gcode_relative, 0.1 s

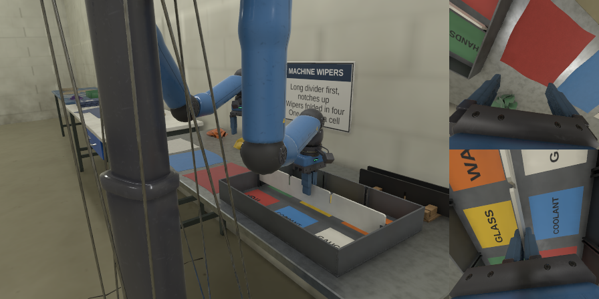R 370 -200 80, 1 0 -100, -92 38 -1, 9. L 561 159 186, 0 0 -100, 0 100 0, 94. Base. Camera -548 -556 512, 77 57 -29, 58 -81 -5

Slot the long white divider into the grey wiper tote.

T1 G91 G1 X0.5 Y-0.1 Z-2.7 A0.0 B0.0 C0.0 S0.0
